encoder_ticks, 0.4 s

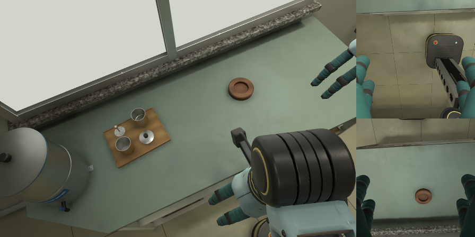R joints 131 -12 -101 31 129 -113 -42, 473 36 421, 0 0 -100, 0 100 0, 112, tips 19 -66 131, 19 66 131, -19 66 131, -19 -66 131. L joints 16 137 11 100 -38 106 -75, 324 359 427, 0 0 -100, 0 -100 0, 112, tips 19 66 131, 19 -66 131, -19 -66 131, -19 66 131. Torso joints 652. Base. Camera 308 461 864, 45 -7 -89, -35 -93 -10
3533,1909,896,2406,3511,760,1569,112,19,-66,131,19,66,131,-19,66,131,-19,-66,131,2226,3610,2176,3181,1620,3249,1197,112,19,66,131,19,-66,131,-19,-66,131,-19,66,131,652,0,0,2048

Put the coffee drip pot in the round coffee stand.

3529,1899,894,2388,3508,756,1561,112,19,-66,131,19,66,131,-19,66,131,-19,-66,131,2219,3610,2176,3177,1618,3247,1195,112,19,66,131,19,-66,131,-19,-66,131,-19,66,131,652,15,54,1966
